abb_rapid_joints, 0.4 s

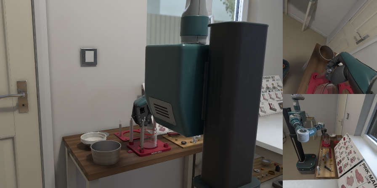R joints 72 59 -81 129 83 -51 -8, 392 -43 144, 1 5 -100, 25 97 5, 7, tips 16 33 125, 24 55 127, 6 55 125, -10 43 56, -22 41 51. Torso joints 672. Base. Camera -461 449 445, 86 -49 -18, -49 -87 2
MoveAbsJ [71.8,58.9,-81.2,129.0,83.3,-51.2,-7.8], vmax, fine, tool0;
g_MoveTo 6.9;
Set_thumb [15.7,33.2,124.5];
Set_index [23.7,55.2,126.6];
Set_middle [5.9,55.1,125.0];
Set_ring [-10.1,42.7,55.8];
Set_little [-21.7,41.5,51.0];
Set_torso [672.5];
Set_base [0.0,0.0,0.0];

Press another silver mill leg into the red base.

MoveAbsJ [71.0,58.8,-81.6,128.5,82.9,-50.7,-8.2], vmax, fine, tool0;
g_MoveTo 0.0;
Set_thumb [18.7,49.2,119.5];
Set_index [20.9,41.8,121.2];
Set_middle [5.8,52.5,123.8];
Set_ring [-10.4,42.3,55.8];
Set_little [-21.2,41.2,51.6];
Set_base [0.1,-0.1,0.0];
